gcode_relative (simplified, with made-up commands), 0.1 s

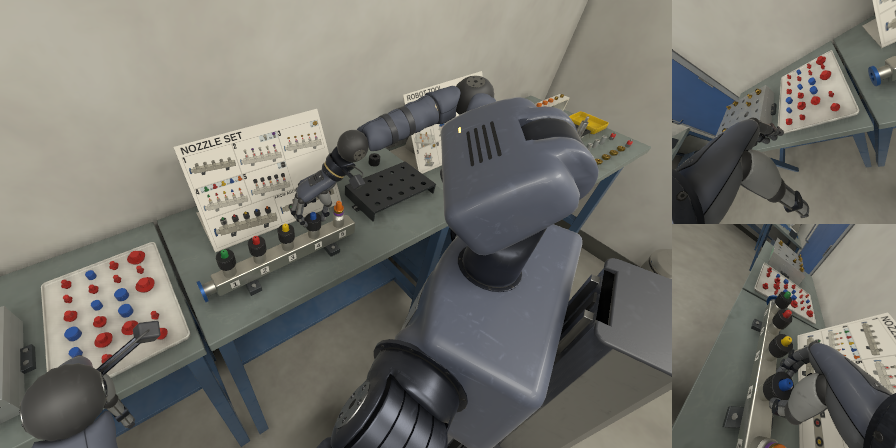R 476 -166 123, 0 0 -100, 66 75 0, 33, tips 15 22 124, 24 70 125, 7 70 126, -10 42 56, -22 41 52. L 471 389 168, 0 0 -100, -100 0 0, 96, tips 15 12 123, 21 -106 124, 4 -106 125, -13 -107 122, -28 -104 102. Base. Camera 56 360 761, 39 -60 -70, -83 -56 1

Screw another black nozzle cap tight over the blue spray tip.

T1 G91 G1 X-0.4 Y-0.1 Z-0.1 A-0.2 B0.3 C-8.2 S18.5
